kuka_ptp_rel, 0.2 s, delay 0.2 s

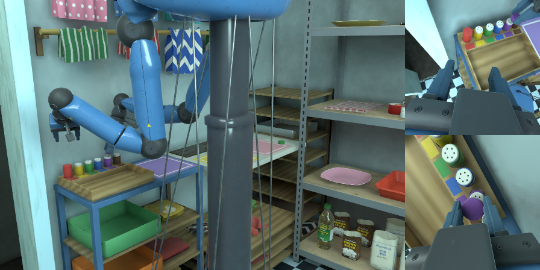R joints -22 20 82 14 -89 -45, 549 36 846, 11 31 -94, 93 -35 0, 36. L joints 45 -12 137 45 -105 -55, 388 309 985, 61 -36 -71, -50 -86 0, 60. Torso joints 688. Base. Camera -889 970 1323, 66 -71 -24, -74 -68 -1

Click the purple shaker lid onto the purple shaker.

R: PTP_REL {A1 -0.04, A2 0.42, A3 -0.96, A4 0.00, A5 0.52, A6 -0.10}
R: GRIP(26.2)
L: PTP_REL {A1 -0.03, A2 0.03, A3 -0.05, A4 -0.02, A5 0.02, A6 0.01}
